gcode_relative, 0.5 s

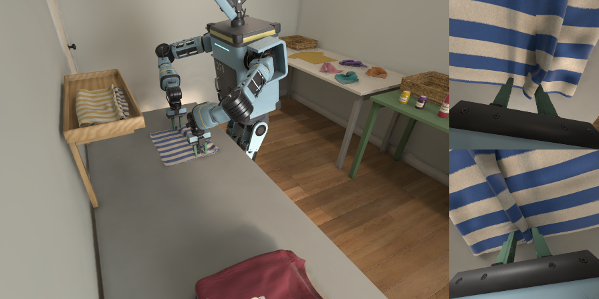R 350 -114 824, 2 -1 -100, 100 1 2, 32. L 324 201 819, -5 0 -100, -100 0 5, 42. Base. Camera 715 1285 1611, -36 -75 -56, -90 44 0

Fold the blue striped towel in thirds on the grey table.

T1 G91 G1 X30.7 Y0.0 Z11.6 A0.2 B4.8 C0.0 S36.1
T2 G91 G1 X27.0 Y-0.6 Z20.5 A-0.2 B3.7 C0.0 S42.4
